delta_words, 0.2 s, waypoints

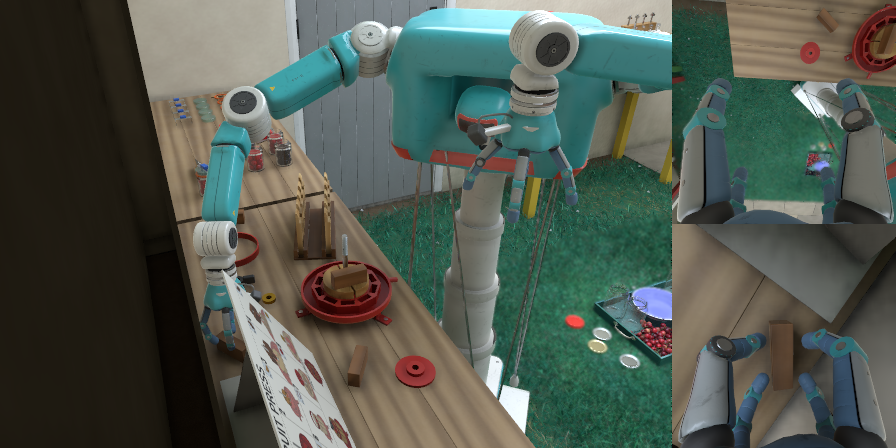R -242 796 844, 5 97 -24, -99 1 -17, 53, tips 0 -33 123, 33 0 123, 0 33 123, -33 0 123. L 255 403 718, 0 100 0, -93 0 36, 126, tips 0 73 123, 73 0 123, 0 -73 123, -73 0 123. Base. Camera 1664, -2 53 85, 100 3 0

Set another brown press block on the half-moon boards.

R down 16 tipaway 0 open 1t500500500i500500500m500500500r500500500 L away 1 B500500500
